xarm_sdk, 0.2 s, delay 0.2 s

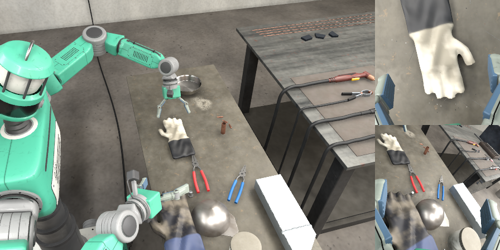R 428 -228 296, 65 68 -34, 76 -58 29, 116. L 557 284 92, -1 -42 -91, -100 1 1, 116. Base. Camera 342 -794 1054, 18 71 -68, 97 -24 1
right.set_servo_cartesian([428.4, -228.3, 295.6, 139.5, -63.1, 90.0])
right.set_gripper_position(850)
left.set_servo_cartesian([557.2, 283.6, 91.7, 179.6, -25.1, -90.5])
left.set_gripper_position(850)
base.move(0.0, 0.0, 0.0)

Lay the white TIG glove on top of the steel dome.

right.set_servo_cartesian([430.1, -228.2, 293.1, 141.3, -63.3, 87.7])
left.set_servo_cartesian([557.9, 281.3, 82.3, 179.8, -25.1, -90.1])
left.set_gripper_position(813)
base.move(0.0, 0.1, 0.0)
